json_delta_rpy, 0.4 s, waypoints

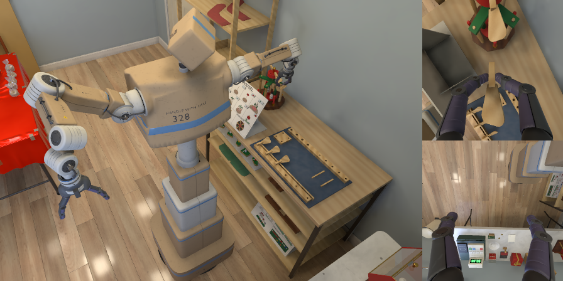R 287 -520 525, 0 0 -100, 0 100 0, 126, tips 0 -74 146, 0 74 147. L -171 763 287, -26 12 -96, 46 89 -1, 7, tips 0 11 146, 0 -12 146. Base. Camera 968 -446 1417, -59 36 -72, 51 86 2

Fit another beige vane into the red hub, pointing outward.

{"right": {"position": {"x": 0.2, "y": 0.0, "z": 0.0}, "rotation": {"roll": 0.1, "pitch": 0.0, "yaw": 0.0}, "index": {"index_x": 0.0, "index_y": -0.1, "index_z": 0.0}}, "left": {"position": {"x": -81.3, "y": 20.4, "z": 18.7}, "rotation": {"roll": 5.5, "pitch": 11.3, "yaw": -23.0}, "grip": 0.00, "thumb": {"thumb_x": 0.0, "thumb_y": -9.1, "thumb_z": -4.1}, "index": {"index_x": 0.0, "index_y": 14.0, "index_z": -6.1}}}
